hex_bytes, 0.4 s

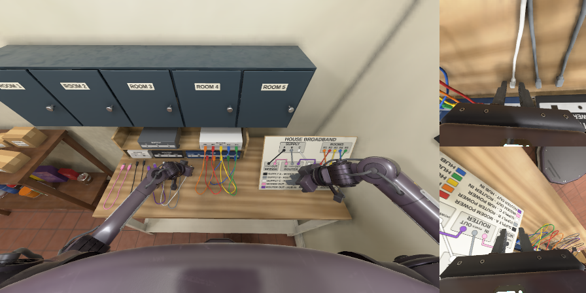R 308 586 275, -32 89 33, -71 0 -70, 25. L -177 749 426, 20 82 54, -94 1 34, 25. Base. Head 0 52. Camera 769, 0 79 61, 100 0 0

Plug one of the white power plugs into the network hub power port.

800800800800800800C5E80F802822800800800C62800800800800800
